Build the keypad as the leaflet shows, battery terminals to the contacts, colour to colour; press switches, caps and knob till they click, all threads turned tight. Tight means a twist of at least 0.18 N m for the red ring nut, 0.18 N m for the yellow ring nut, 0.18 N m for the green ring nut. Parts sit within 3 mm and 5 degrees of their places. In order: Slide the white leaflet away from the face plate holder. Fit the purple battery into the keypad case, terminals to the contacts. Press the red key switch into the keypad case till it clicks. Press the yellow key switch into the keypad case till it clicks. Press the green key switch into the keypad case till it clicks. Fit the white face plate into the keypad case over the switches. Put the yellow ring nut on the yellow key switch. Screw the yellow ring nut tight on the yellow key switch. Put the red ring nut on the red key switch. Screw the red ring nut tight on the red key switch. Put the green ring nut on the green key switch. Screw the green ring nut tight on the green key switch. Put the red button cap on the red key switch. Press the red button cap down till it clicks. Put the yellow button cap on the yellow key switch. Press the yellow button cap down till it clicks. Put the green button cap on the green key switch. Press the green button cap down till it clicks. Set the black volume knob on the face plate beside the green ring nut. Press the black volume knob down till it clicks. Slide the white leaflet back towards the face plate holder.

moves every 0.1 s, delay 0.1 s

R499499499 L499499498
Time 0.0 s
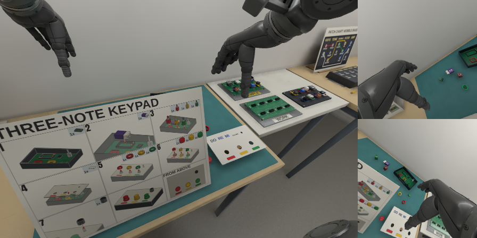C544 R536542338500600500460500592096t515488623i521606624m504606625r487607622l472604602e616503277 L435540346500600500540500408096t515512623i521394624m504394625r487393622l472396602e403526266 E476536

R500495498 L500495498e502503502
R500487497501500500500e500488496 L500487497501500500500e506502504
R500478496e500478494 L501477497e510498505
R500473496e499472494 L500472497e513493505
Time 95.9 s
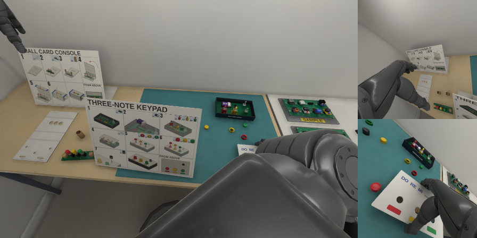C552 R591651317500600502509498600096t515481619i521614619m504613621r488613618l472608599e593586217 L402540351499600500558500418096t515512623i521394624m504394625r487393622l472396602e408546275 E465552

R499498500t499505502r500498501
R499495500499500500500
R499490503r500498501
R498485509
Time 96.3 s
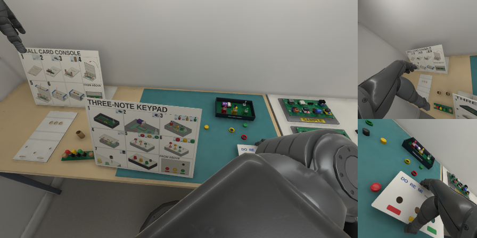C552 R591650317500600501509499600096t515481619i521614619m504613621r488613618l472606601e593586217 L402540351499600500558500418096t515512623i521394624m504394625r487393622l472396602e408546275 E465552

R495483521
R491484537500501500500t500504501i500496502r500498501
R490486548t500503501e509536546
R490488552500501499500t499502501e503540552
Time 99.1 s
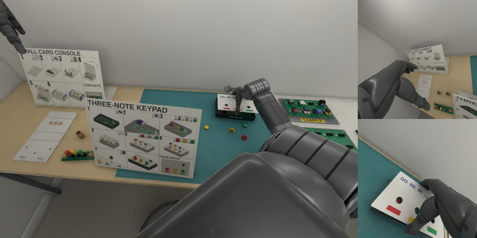C552 R577642391500600501515499599096t515480618i521614620m504612622r488613619l472605601e597607292 L402541350500600500558500418096t515512623i521394624m504394625r487393622l472396602e407546274 E465552

Rt499508503i500494503m500498501
R499500499502500501500i500494502
R498503499504500501500t499505502i500495502
R498504498504499501500t499503500i500496501m500498500r501498501
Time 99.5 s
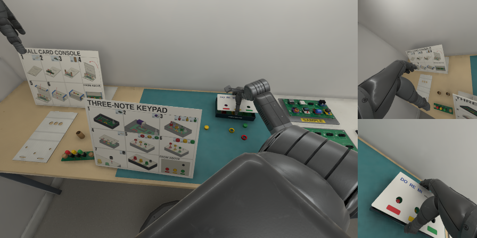C552 R577643391500600502515498599096t515482620i521614620m504612622r488613619l472605601e597607291 L402541350500600500558500418096t515512623i521394624m504394625r487393622l472396602e407546274 E465552

R499504498t499502500m500499500
R500504499t499501500i500497501
R500504499r500496501
R499504499t499505501i500495502m500498500
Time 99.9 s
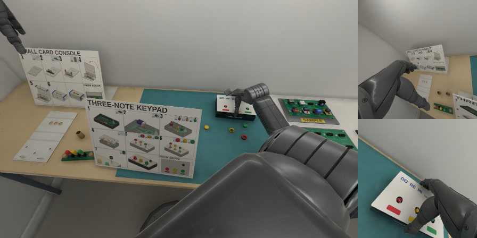C552 R577645391499600505514495599096t515481619i521614619m504612622r488613619l472605601e596609289 L402541350500600500558500418096t515512623i521394624m504394625r487393622l472396602e407546274 E465552

R499504499
R499504499r500498500
R500503499t499506502i499494503m500498501
R500504499m500497501
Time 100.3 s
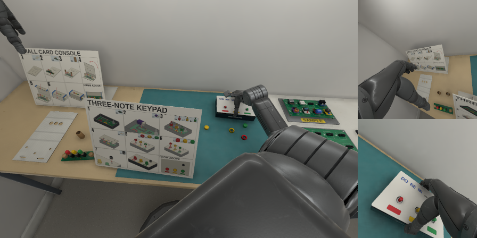C552 R577647391499600505514495599096t515482619i521614619m504612622r488613619l472605601e595609289 L402541350500600500558500418096t515512623i521394624m504394625r487393622l472396602e407546274 E465552

R500505499t499506502r500499500
R500505499t499505501i500495502r501500500
R500505499t499502501i500496502m500497501
Rt499501500i500496501
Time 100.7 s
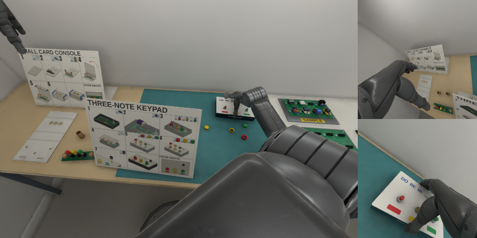C552 R577649391499600505514495599096t515482619i520615620m504613622r488614618l472605601e595610288 L402541351500600500558500418096t515512623i521394624m504394625r487393622l472396602e407546274 E465552

R500498499t499500500i500497501m500498500r499499500
hold
hold
Rm500498501
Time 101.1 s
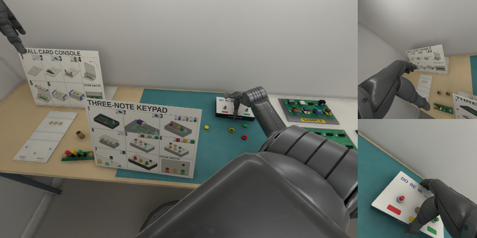C552 R577649391499600505514495599096t515481619i521615619m504613621r488614618l472605601e595610288 L402541351500600500558500418096t515512623i521394624m504394625r487393622l472396602e407546274 E465552

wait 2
R499498499498500499500t500501500i500498501m500499500
R499498500496500499500t501500500i500501500m500500499
R499498500496500499500t500499499i500501499m500501499r500501499l500501499
Rt500498499i500502499m500502499r500502499l500502499
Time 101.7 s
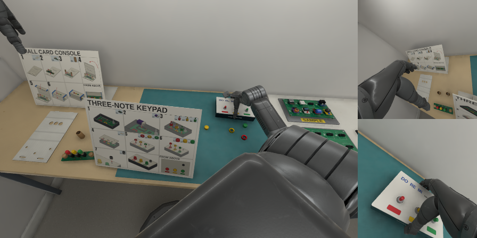C552 R577649391500600502514498599096t515480619i521615619m504613621r487614618l472605601e595609290 L402541350500600500558500418096t515512623i521394624m504394625r487393622l472396602e407546274 E465552

R499497499t499497499i500502498m500503498r500503498l500503498
R500495499t499497499i500503498m500503498r500504498l500503498
R500488499t503493496i500506495m500507495r500507495l501506495
R500481499t502494496i500505496l499512490
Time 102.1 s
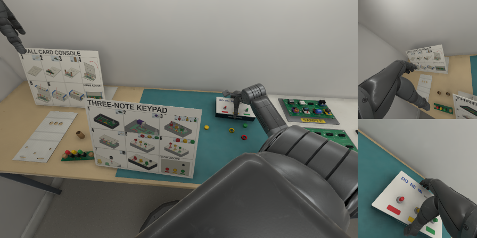C552 R577649391500600500514500599096t514477617i521618617m504616619r487617616l472607601e595609291 L402541350500600500558500418096t515512623i521394624m504394625r487393622l472396602e407546274 E465552

R499476499t499496497i500503498r500504497
R500475499t498499499
R500483499
Ri500499500
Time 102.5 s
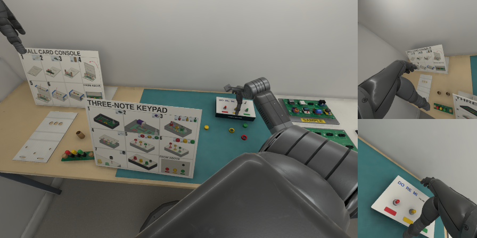C552 R577640391500600500514500599096t515471614i521623614m504622615r487622612l471617592e597607292 L402541350500600500558500418096t515512623i521394624m504394625r487393622l472396602e407546274 E465552

hold
hold
Ri500499501m500499500
Rt500504503i498496504m500483504r500492503l500500499
Rt502509506i496490507m500445495r500457504l501480512
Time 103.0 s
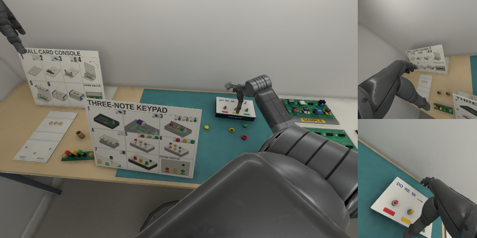C552 R577639391500600500514500599096t515472614i521621614m504621615r487622612l471618592e597606293 L402541350500600500558500418096t515512623i521394624m504394625r487393622l472396602e407546274 E465552

Rt502513508i495486508m501431474r502425480l505442509
Rt501512506i496488506m502446460r502432456l507426481
Ri498493503r504464454l506447457
Rt499504501r502492477l504479463
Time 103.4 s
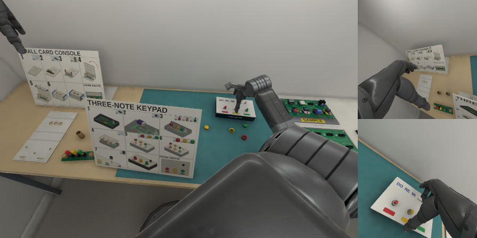C552 R577639391500600500514500599078t516485622i516608623m505548586r490543583l477547590e597606293 L402541350500600500558500418096t515512623i521394624m504394625r487393622l472396602e407546274 E465552

Rt499502501m501498493l501498484
Rm501499495r500500498
Rr500500496l501501496
hold
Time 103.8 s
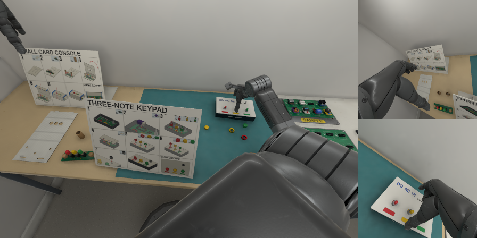C552 R577639391500600500514500599072t515488623i515604624m506544576r490540570l478539564e597606293 L402541350500600500558500418096t515512623i521394624m504394625r487393622l472396602e407546274 E465552

Ri500499500l500500497
R498500493500499500500t500505501i500494501
R496502484500497500500t500511501i500489500
R494506470500494500500t500512501i500492500
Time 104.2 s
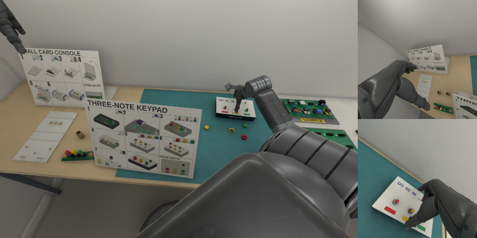C552 R577639389500600500513500599064t515491624i515597626m506544575r490540566l479539560e597606292 L402541350500600500558500418096t515512623i521394624m504394625r487393622l472396602e407546274 E465552

R491510457500491500500t500511499i500495498
R489513450500490500500t500510493i500493490
R488513448500490500500t500512486i500489484
R490513455500490500500t500511484i501490484
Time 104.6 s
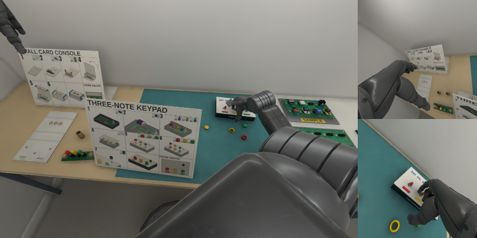C552 R573644372500600501500499600042t516507621i515585620m506544575r490540566l478539560e599608277 L402541350500600500558500418096t515512623i521394624m504394625r487393622l472396602e407546274 E465552

R492514465500492500500t500510489i501490491
R495514476500494500500t500501498i500500499
R496513486499496501500t500504498i500497498m500500498r500501498l500500498
R498508494t501502498i501497499m500499500r500500499l501500500
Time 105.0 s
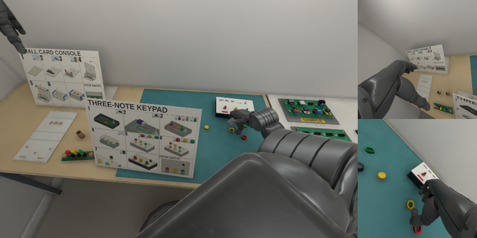C552 R570650358501600501489499599029t516516609i516576609m506544574r490540566l478539560e600607262 L402541351500600500558500418096t515512623i521394624m504394625r487393622l472396602e407546274 E465552

R499503498500499500500i501498499
Rm500500501r500500501l500500501
Rt500502500i500498500m500500499r499500500l500500499
Ri500499500m500501500l500501500
Rt500501500i500498500l501500500
Rt500503499i500496499m500500498r500500498l500500499
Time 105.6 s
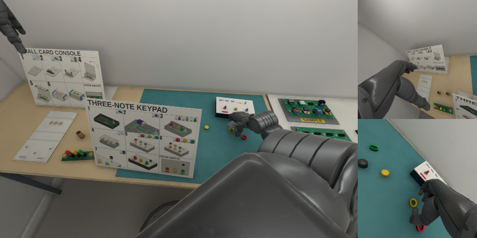C552 R570652358500600501488499599023t516521606i517572607m506544574r490540566l479539559e600607260 L402541351500600500558500418096t515512623i521394624m504394625r487393622l472396602e407546274 E465552

R499499501t500501500i500499500m500499500r501500500l500499500
Ri500501500m500500501l500500501
Rt500499501
R499499499r500500501
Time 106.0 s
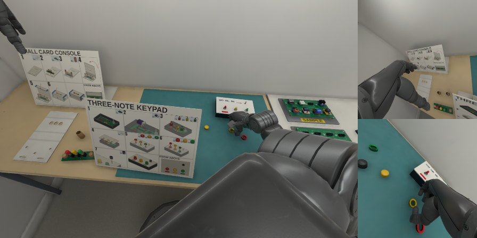C552 R570652358500600501488499599020t516522606i517571607m506543574r490540565l479539559e600607260 L402541351500600500558500418096t515512623i521394624m504394625r487393622l472396602e407546274 E465552

hold
R499500499
R500506499
R500512498
R500514498
R500512499
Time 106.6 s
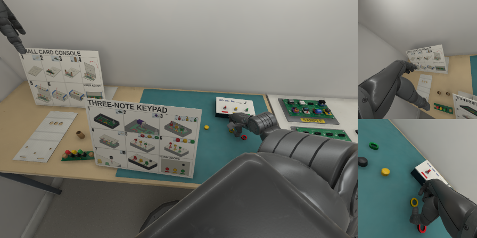C552 R570654358500600501488499599022t516522607i517572607m506544575r490540566l479539560e599607260 L402541351500600500558500418096t515512623i521394624m504394625r487393622l472396602e407546274 E465552

R499508500
R499505500
hold
hold
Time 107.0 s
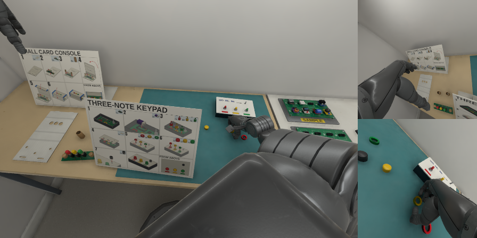C552 R570659358500600501488499599022t516521607i517572607m506544575r490540566l479539560e598608259 L402541351500600500558500418096t515512623i521394624m504394625r487393622l472396602e407546274 E465552

hold
Rt501503500i500497501
Rt501505500i500496501
Ri500495500
Ri501495500
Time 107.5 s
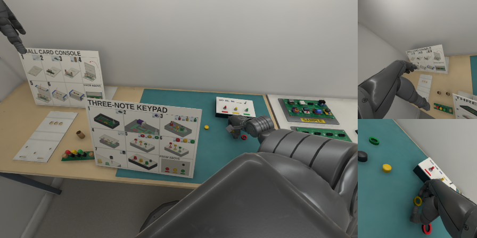C552 R570658358500600501488499599017t517525607i517570608m506544575r490540566l479539560e598608259 L402541351500600500558500418096t515512623i521394624m504394625r487393622l472396602e407546274 E465552

Rt500502500i501495500
Ri500495500
Rt500502500i500495500
Rt500499500i500499500
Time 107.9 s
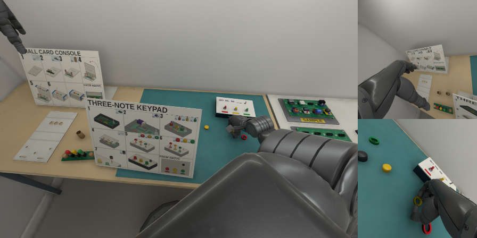C552 R570659358500600501488499599013t517527607i518564608m506544575r490540566l479539560e598608259 L402541351500600500558500418096t515512623i521394624m504394625r487393622l472396602e407546274 E465552

Rt500501499i500498499m500500498r500500499l500500498
Rt500503498i500497498m500500497r500500497l501500497
Rt500504499m500500497
Ri500496499m500500497r500500497l501500497
Rm500500497r500500497
Rm500500497l500500498
